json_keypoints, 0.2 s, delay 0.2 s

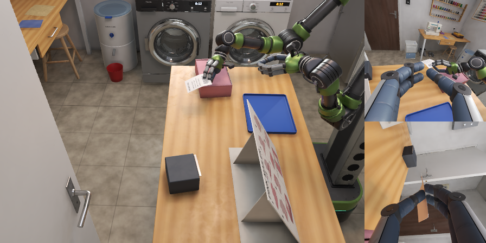R 729 119 155, 39 92 -3, 5 1 100, 0, tips 0 -6 144, 12 5 146, -12 5 146. L 539 279 336, 88 -34 -32, -32 -94 12, 4, tips 0 11 145, 12 -10 147, -12 -10 146. Base. Camera 793 1312 1025, 3 -72 -69, -100 -4 0
{"right": {"points": [682.4, 8.9, 157.7, 728.6, 119.3, 144.6, 729.6, 119.4, 164.6], "thumb": [0.0, -6.4, 143.7], "index": [11.5, 4.8, 146.0], "middle": [-11.5, 5.1, 146.2]}, "left": {"points": [433.0, 320.2, 374.8, 535.0, 268.0, 337.5, 542.6, 290.1, 334.7], "thumb": [0.0, 10.6, 145.1], "index": [11.5, -10.4, 146.8], "middle": [-11.5, -9.8, 146.4]}, "base": [0.0, 0.0, 0.000]}

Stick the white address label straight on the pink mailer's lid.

{"right": {"points": [682.1, 9.0, 158.0, 728.4, 119.3, 144.6, 729.3, 119.5, 164.6], "thumb": [0.0, 12.5, 132.9], "index": [11.5, -12.5, 136.7], "middle": [-11.5, -12.6, 136.9]}, "left": {"points": [432.7, 320.4, 374.8, 534.6, 267.6, 337.6, 542.5, 290.4, 334.7], "thumb": [0.0, 10.8, 145.1], "index": [11.5, -10.7, 146.6], "middle": [-11.5, -10.2, 146.6]}, "base": [0.1, -61.4, 0.000]}
